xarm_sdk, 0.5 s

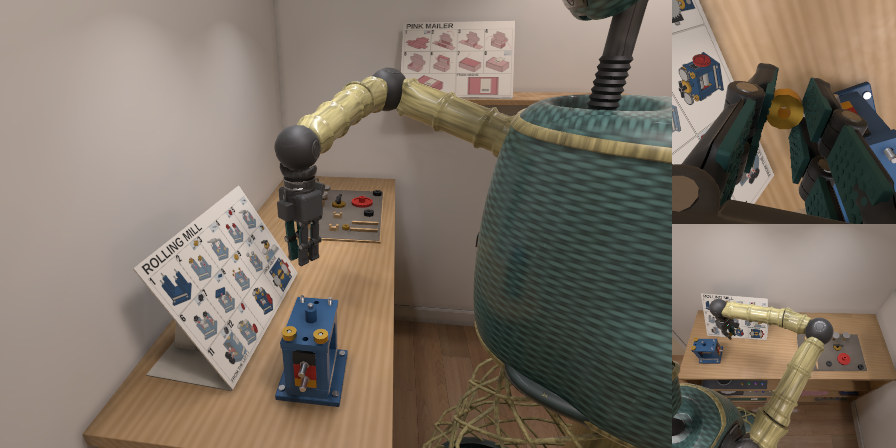R 518 205 200, 0 -1 -100, -98 21 0, 21. Base. Camera 43 771 624, 51 -74 -44, -83 -56 -1
arm.set_servo_cartesian([517.8, 205.1, 199.8, -179.8, -0.3, -101.9])
arm.set_gripper_position(161)
base.move(0.0, 0.0, 0.0)

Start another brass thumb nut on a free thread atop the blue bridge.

arm.set_servo_cartesian([459.1, 286.9, 203.3, -179.9, -0.2, -85.4])
arm.set_gripper_position(97)
